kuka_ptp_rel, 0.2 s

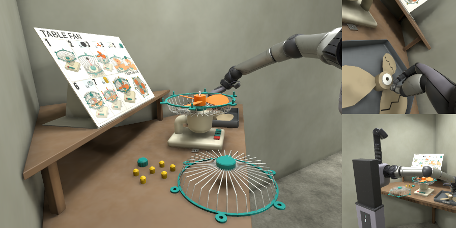R joints 124 79 24 60 -29 -40 -62, 463 -552 818, 2 1 -100, 98 18 3, 0, tips 12 31 105, 14 47 105, 5 36 63, -8 34 55. Torso joints 716. Base. Camera 349 541 1096, 30 -92 -27, -95 -30 -4

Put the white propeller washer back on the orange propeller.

PTP_REL {A1 2.51, A2 0.92, A3 -1.43, A4 2.17, A5 -2.56, A6 0.90, A7 1.89}
